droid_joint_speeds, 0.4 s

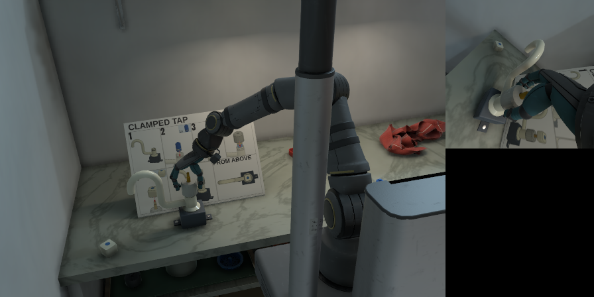R joints 5 29 43 102 8 29 -49, 426 312 128, -1 -2 -100, 29 96 -2, 52, tips 13 7 105, 20 72 106, 5 71 105. Torso joints 514. Base. Camera -541 378 742, 87 -16 -46, -20 -98 -6

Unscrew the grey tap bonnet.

[-1.89, -0.26, -1.76, 0.14, -1.28, -0.09, 2.84, 0.36, 0.000, 0.000, 0.000, 0.000, 0.000, 0.000, 0.000, 0.000, 0.000, 0.000, 0.000, 0.000, 0.000]
